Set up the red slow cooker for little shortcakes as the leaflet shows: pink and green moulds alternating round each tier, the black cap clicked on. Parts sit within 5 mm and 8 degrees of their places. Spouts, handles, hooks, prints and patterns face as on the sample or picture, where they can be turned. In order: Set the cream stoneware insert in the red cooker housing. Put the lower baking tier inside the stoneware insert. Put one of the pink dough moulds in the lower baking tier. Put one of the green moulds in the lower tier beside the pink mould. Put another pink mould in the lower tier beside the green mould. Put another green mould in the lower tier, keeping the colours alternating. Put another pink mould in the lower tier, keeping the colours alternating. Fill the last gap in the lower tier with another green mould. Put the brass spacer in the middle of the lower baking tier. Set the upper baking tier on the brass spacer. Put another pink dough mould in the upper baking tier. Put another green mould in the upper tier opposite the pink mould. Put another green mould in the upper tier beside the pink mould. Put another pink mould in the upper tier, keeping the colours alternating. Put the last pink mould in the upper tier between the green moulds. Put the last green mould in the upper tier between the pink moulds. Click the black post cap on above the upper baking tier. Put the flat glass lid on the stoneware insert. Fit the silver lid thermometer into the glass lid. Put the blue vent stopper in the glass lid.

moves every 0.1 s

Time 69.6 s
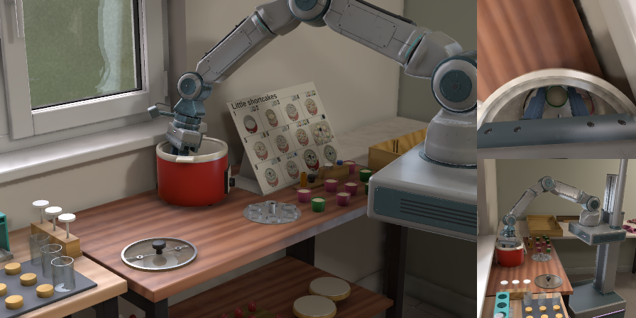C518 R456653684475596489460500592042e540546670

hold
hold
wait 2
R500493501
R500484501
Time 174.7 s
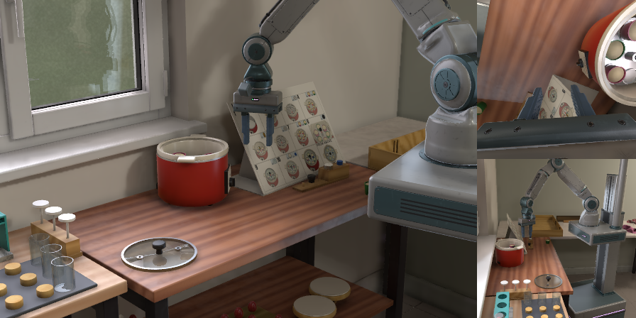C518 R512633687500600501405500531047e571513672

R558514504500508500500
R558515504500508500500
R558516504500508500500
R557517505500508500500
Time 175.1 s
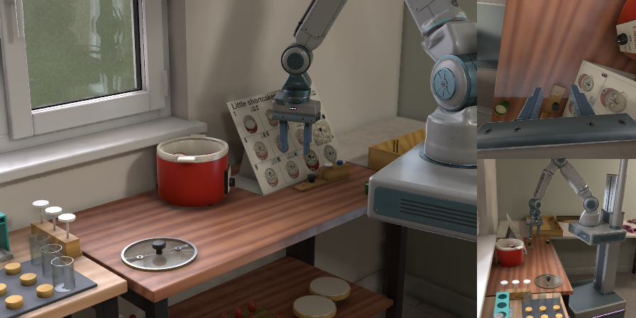C518 R535639688500600501409499541047e580508672

R557519505500508500500
R557520506500507500500
R556520506500507500500
R556520508500508499500
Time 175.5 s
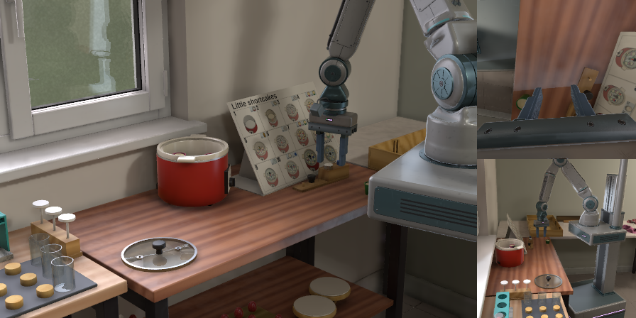C518 R558647690499600501414499551047e587507674

R555521508500508499500
R552521507500507500500
R547518506500507500500
R534513504500505500500
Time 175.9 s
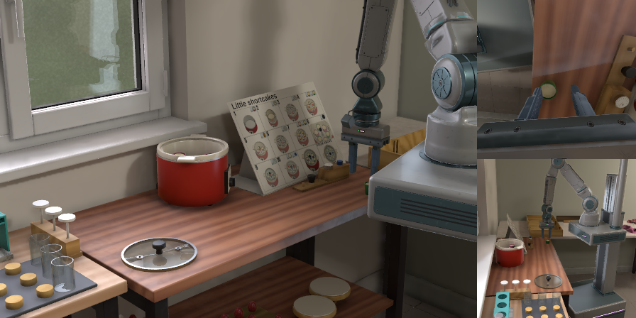C518 R578655692500600501419499559047e590510679

R521508503500503499500
R510503501
hold
hold
hold
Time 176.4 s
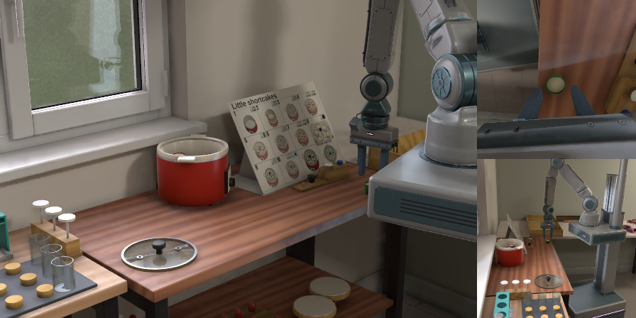C518 R582656693500600501420500560047e591511681

R501508500
R502515499
R501519499
R500516500
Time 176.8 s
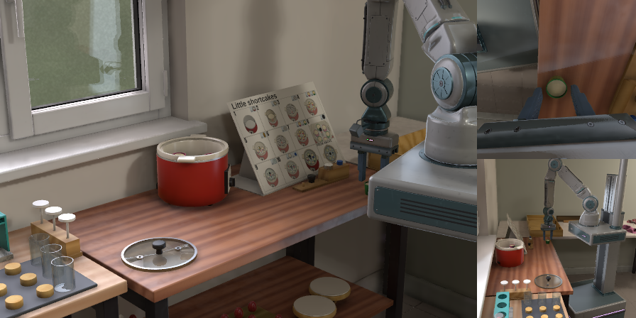C518 R582660692500600500420500560047e586515683

R500510500
hold
hold
R501499500500501500485
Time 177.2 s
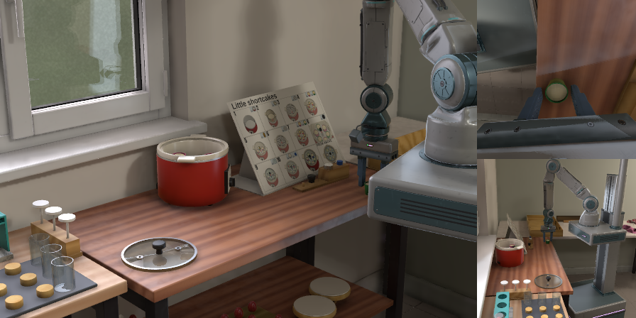C518 R582663692500600501420500560047e583517684

hold
R500500500
hold
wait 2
R500493500
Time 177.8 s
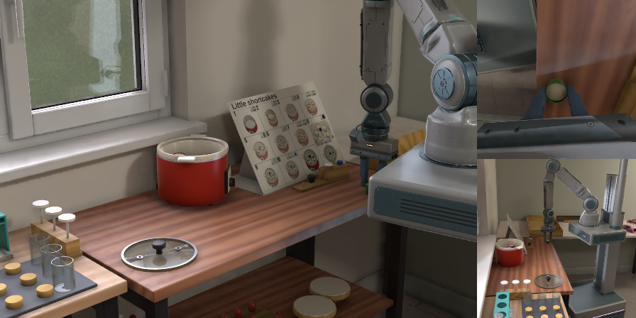C518 R582663692500600500421500561034e583517684

R499486500500499500500
R496477502
R490472505500499500500
R477468507500497500500
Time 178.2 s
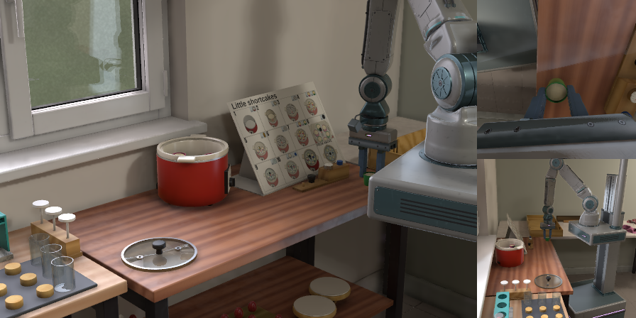C518 R581655693500600501420500560034e591511681

R463467507500494501500
R452470505500492500500
R448474501500492500500
R445478498500492500500
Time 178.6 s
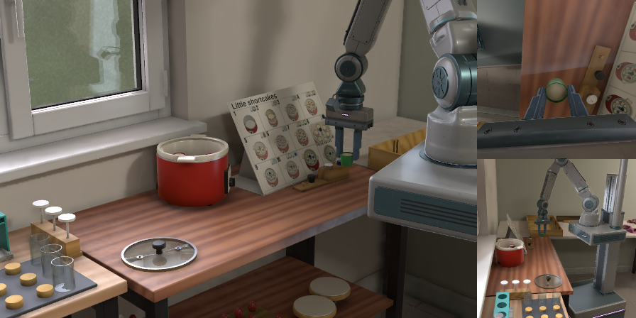C518 R564643696500600501415500553034e596505676

R445480497500492500500
R445481496500492500500
R444482496500492500500
R443484496500492501500
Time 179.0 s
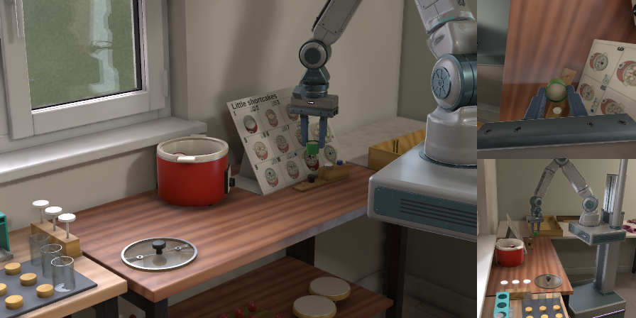C518 R542635695501600501410500543034e589506674

R443485497500492501500
R444486497500492500500
R444486499500493500500
R443488500500493500500
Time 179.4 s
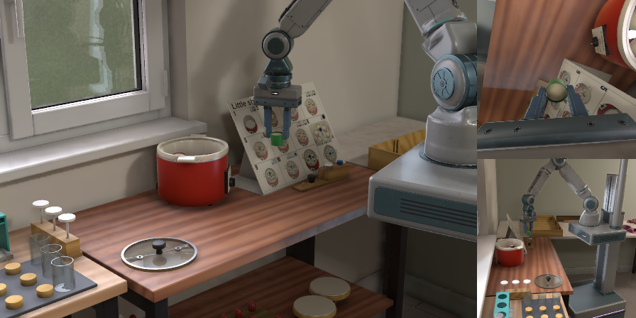C518 R519629694500600501406500533034e580511675

R443489502500492501500
R444491503500492501500
R447493505500493500500
R447495508500493500500
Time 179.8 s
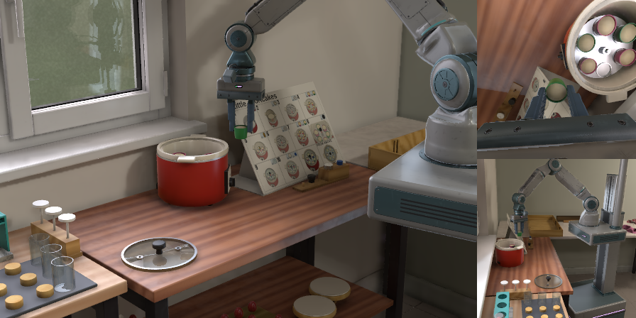C518 R497625696500600501403500523034e568520677

R445497511500492500500
R447500512500493501500
R452502511501494501500
R465503509501495501500
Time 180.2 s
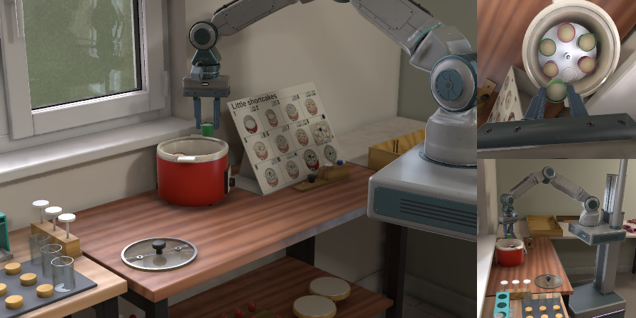C518 R476625700500600500401500513034e554534678

R478502506
R490501504
hold
hold
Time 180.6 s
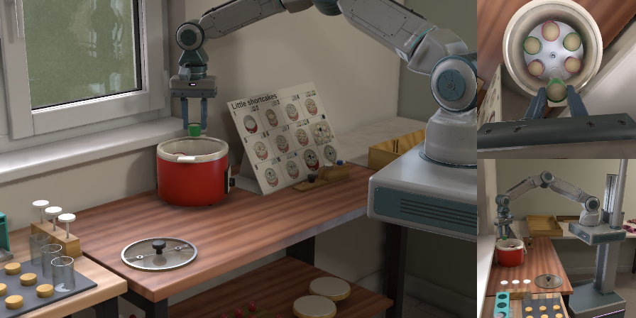C518 R470626702500600501401500511034e550539678

hold
R501505501
R502513501
R502526501
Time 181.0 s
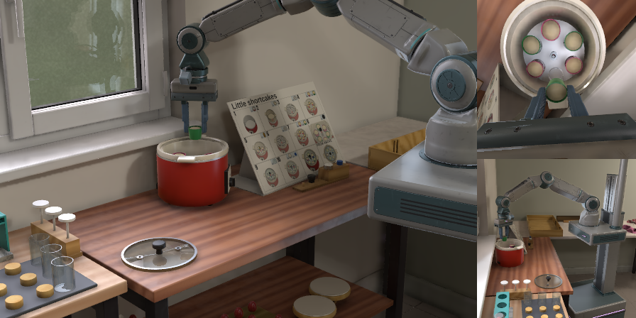C518 R471629702500600501401500511034e550540678

R501534500
R500534499
R500528499
R501519500
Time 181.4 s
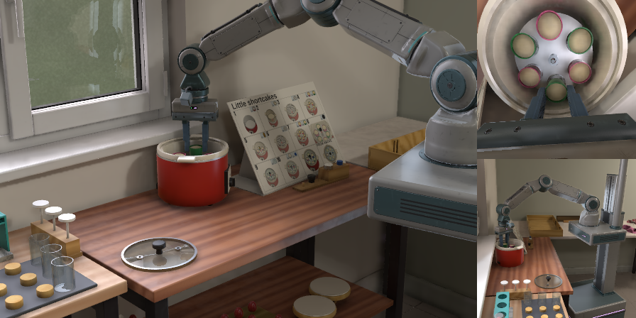C518 R471641702500600501401500511034e548546680

R501513500500500500508
R500506500
hold
hold
R500496500
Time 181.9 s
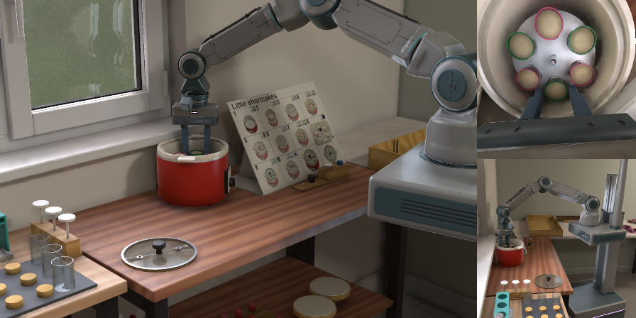C518 R471643702500600501401500511042e547547680

R501487499
R503475496500503500500
R508468491500507500494
R515471486500513500500
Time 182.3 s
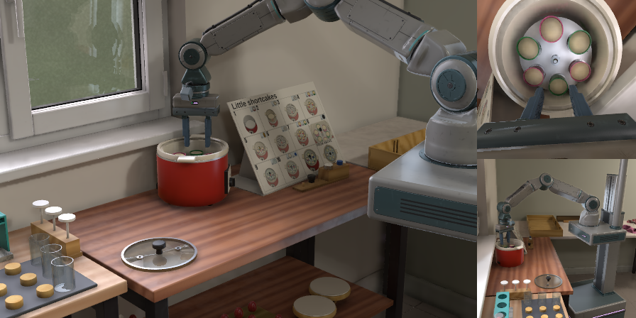C518 R472635701500600501401500515039e549541678

R524478483500517500500e520465496
R531486483500520500500e522465496
R535492485499521500500e522466494
R537498488499522500500e521470492
